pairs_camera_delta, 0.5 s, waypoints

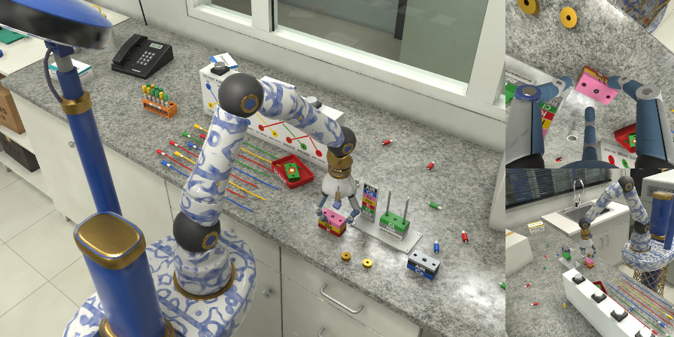R 235 124 1513, 6 77 64, -77 -38 52, 62, tips 0 -39 146, 33 19 147, -34 20 147. Base. Camera 2036, -5 -77 -64

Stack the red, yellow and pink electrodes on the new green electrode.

position x=+2 y=+41 z=+35 grip=+1 thumb thumb_x=+0 thumb_y=+0 thumb_z=+0 index index_x=+0 index_y=+0 index_z=+0 middle middle_x=+0 middle_y=+0 middle_z=+0 | base forward=+0 left=+0 turn_left=+0.0
